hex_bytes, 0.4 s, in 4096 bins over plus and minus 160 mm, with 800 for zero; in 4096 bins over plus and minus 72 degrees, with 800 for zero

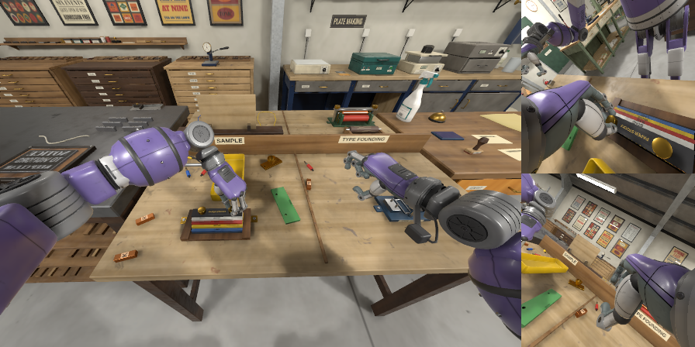R 230 310 327, -25 79 56, -32 -62 72, 28, tips 16 17 107, 16 76 108, 6 43 74, -10 40 66. L -84 421 316, 0 100 0, -80 0 59, 13, tips 16 -31 124, 26 -59 125, 6 -59 124, -10 -43 56. Base. Head 0 42. Camera 1364, 0 67 74, 100 0 0

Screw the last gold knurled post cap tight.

800800800800800800B4F8008008008008008008008008008008008007FF7FB7E47FF808602D4A8099B38B683771A84D80674285C800800800800800800800800
